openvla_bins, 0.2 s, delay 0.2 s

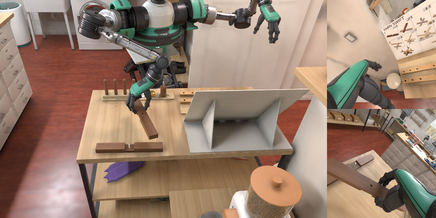R -98 -1 1093, -3 81 58, -94 17 -28, 30, tips 15 25 124, 24 70 125, 7 71 125, -10 43 56, -22 41 51. L 471 -344 1230, -3 80 60, -42 -56 71, 96, tips 15 12 123, 23 -106 124, 6 -106 125, -10 -40 66, -22 -39 60. Base. Camera 757, 3 -80 -61

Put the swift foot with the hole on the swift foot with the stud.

117 155 110 127 145 141 39 128 127 129 128 128 128 128 128 128 128 128 128 128 128 128 128 128 128 128 128 128 255 128 128 128 128 128 128 128 128 128 128 128 128 128 128 128 128 128 128
